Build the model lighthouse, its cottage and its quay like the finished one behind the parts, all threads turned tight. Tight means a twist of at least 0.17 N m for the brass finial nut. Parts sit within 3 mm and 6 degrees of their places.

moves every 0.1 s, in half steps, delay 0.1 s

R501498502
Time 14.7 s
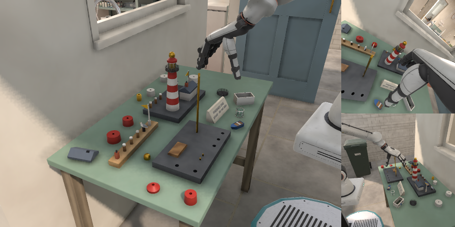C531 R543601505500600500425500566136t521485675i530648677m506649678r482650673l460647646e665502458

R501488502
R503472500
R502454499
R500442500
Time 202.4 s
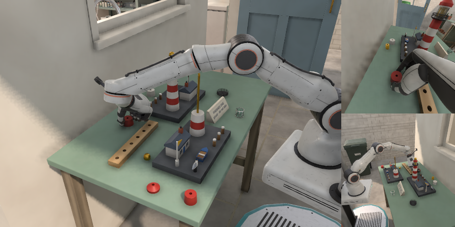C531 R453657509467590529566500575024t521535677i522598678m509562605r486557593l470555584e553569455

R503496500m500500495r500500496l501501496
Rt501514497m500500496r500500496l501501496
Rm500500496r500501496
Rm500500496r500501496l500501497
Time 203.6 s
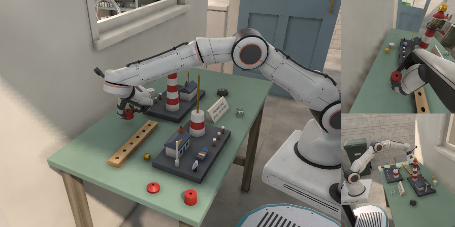C531 R454646508467590528566501576022t522537676i521597678m509564590r486560580l469559572e557564455

R554410482500490500500
R561412478500488500500
R562418477499488498500
R567420476500488497500
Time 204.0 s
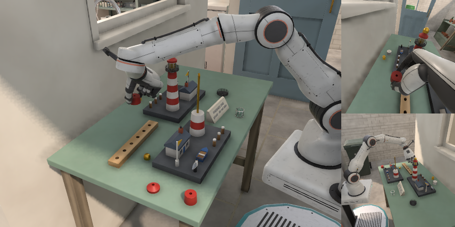C531 R464626505464590525559501580022t522537676i521597678m509564589r485561579l469559572e572547453

R570424476500490497500
R571424475500490500500
R574426475500488500500
R574430475500488497500
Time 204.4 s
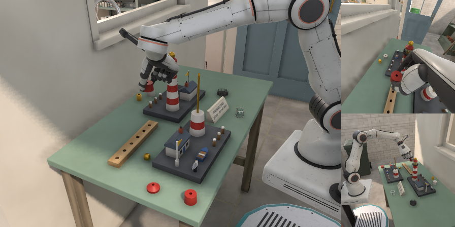C531 R479610499462590522552501586022t522537676i521597678m509564589r485561579l469559572e592535451

R573430473500490497500
R575430474499490498500
R575434474499488498500
R577436472500488497500
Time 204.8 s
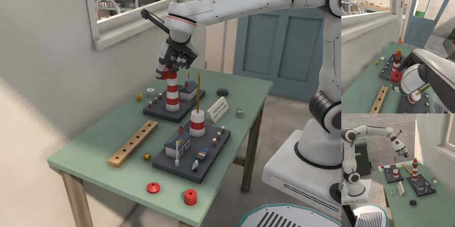C531 R495595493460590519544501590022t522537676i521597678m509564589r485561579l469559572e613528450

R581438471502490499500
R586442470500490500500
R584462471499492498500
R578490474500494497500
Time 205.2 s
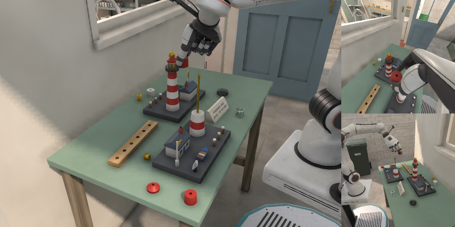C531 R512582486458589516536500593022t522537676i521597678m509564589r485561579l469559572e634527450

R557518480
R528534489
R509532498497500497500
hold
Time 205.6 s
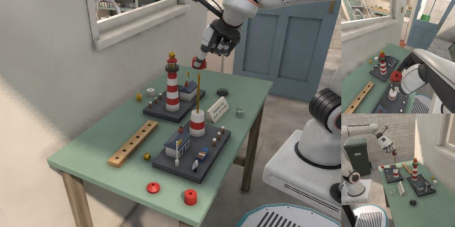C531 R524584482458589515533500594022t522537676i521597678m509564589r485561579l469559572e647528452

hold
R500498500
hold
hold
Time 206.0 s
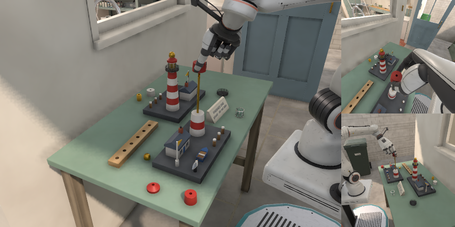C531 R524586482459590514533500594022t522537676i521597678m509564589r485561579l469559572e647528452

hold
R500500503
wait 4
R501500502
hold
hold
hold
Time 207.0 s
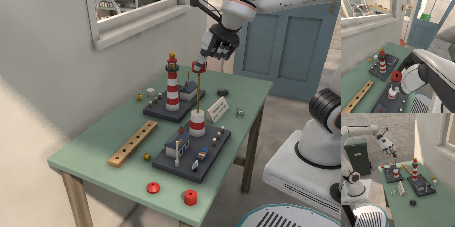C531 R524586482459590514533500594022t522537676i521597678m509564589r485561579l469559572e646528452

R503502500
R504506502
R504508502
R503510500
R503510500
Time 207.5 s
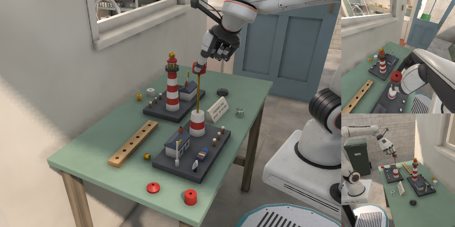C531 R524587482459590514533500594022t522537676i521597678m509564589r485561579l469559572e647528452

R503512500
R501510502
hold
R501500502
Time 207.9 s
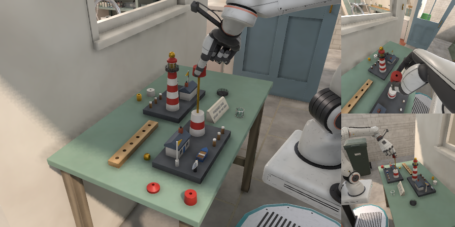C531 R524590482459590514533500594022t522537676i521597678m509564589r485561579l469559572e646528452

Rt499514497
hold
R501502502
R501518502
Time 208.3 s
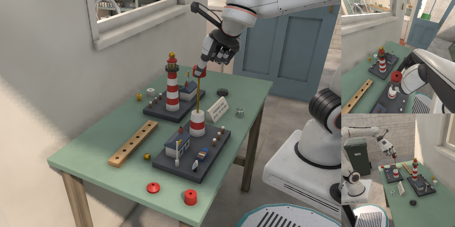C531 R524590482459590514533500594022t520537676i521597678m509564589r485561579l469559572e646528452

R501536502
R503558500
R503574500t502513497
R503586500498500501500
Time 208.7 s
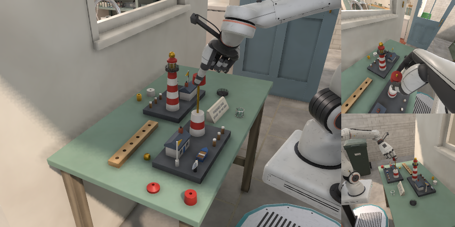C531 R524600482459590514533500594022t520537676i521597678m509564589r485561579l469559572e646528452

R503588500
R504588502
R503580500
R503562500
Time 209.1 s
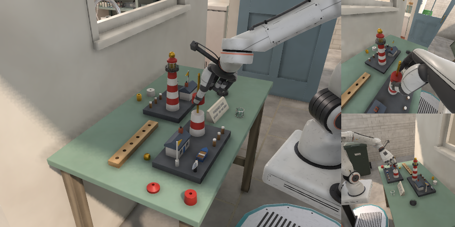C531 R524619482459590514533501594022t521537676i521597678m509564589r485561579l469559572e641527451

R503544500
R503528500
R503516500
hold
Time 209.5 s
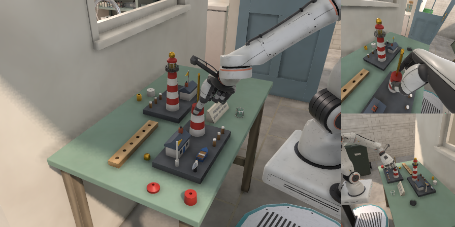C531 R524628482458590514533501594022t522537676i521597678m509564589r485561579l469559572e636527451

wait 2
Rt500507499i501493499
Rt499500500i500499500
Rt500499500i500501500
R501500502t500499500i500502500
R501498502t500498500i500502500
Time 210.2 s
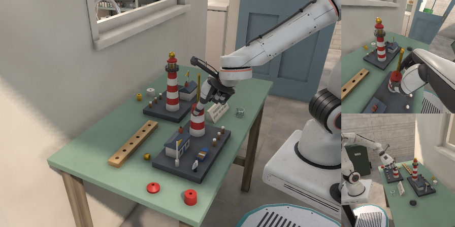C531 R524628482459590514533501594025t522535677i521599678m509564589r485561579l469559572e636527451

R503494500t500497500i500502500
R510478499t500492500i500506500m500499506r500498505l501498505
R517462495m500499508l500498505
R522454494m500499508r500497509l501497508
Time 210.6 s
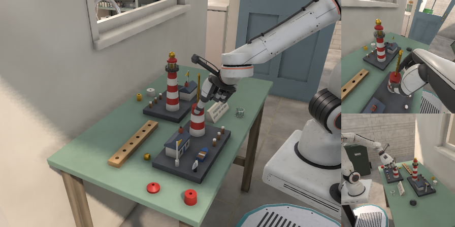C531 R526625482458590514533501594032t522530677i521603678m509563592r485560582l469558575e638527451

R520458496m500500509r500499506
R513472497m500500508r500500505l501500504
Rm500500506r500500503l501500502
Rt499500500r500500503l501500503
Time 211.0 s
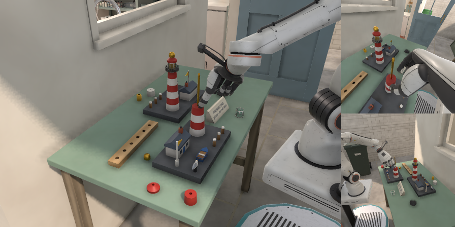C531 R529618480458590513533501594036t522527677i521606678m509562603r486558590l469556581e645528452

hold
R503498503t500501500i500499500m500500501r500499503l500500502
R517484504500498500500t500505500i500496500m500500499r500499500l501500500
R535470509t500501500i500499500m500500501r500499501l500500501
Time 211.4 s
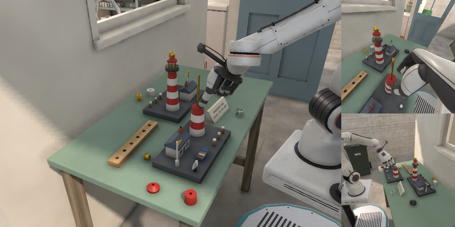C531 R529618481459590513533501595035t521527677i521605678m509562605r486558593l469556584e645528452

R555470523500494500500
R566480538500492500500
R549490558500488500500
R521496572500486500500l501500500
